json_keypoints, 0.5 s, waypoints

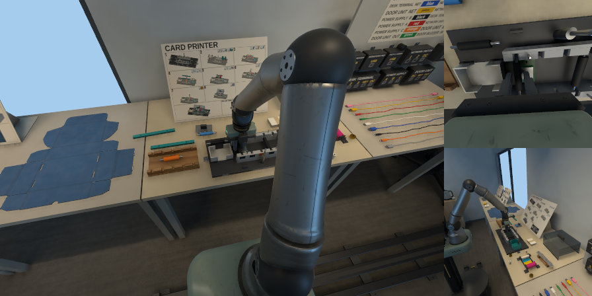R 502 -40 50, 0 0 -100, 0 -100 0, 24. Base. Head -11 50. Camera 8 135 671, 62 -13 -77, -20 -98 0
{"arm": {"points": [501.8, -40.4, 169.9, 502.1, -18.1, 49.9, 502.3, -62.6, 49.9]}, "base": [0.0, 0.0, 0.000], "head": [-0.200, 0.880]}

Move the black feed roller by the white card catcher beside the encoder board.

{"arm": {"points": [515.7, -24.1, 202.6, 509.4, -2.7, 82.6, 523.2, -45.0, 82.6]}, "base": [0.0, -0.1, 0.000]}
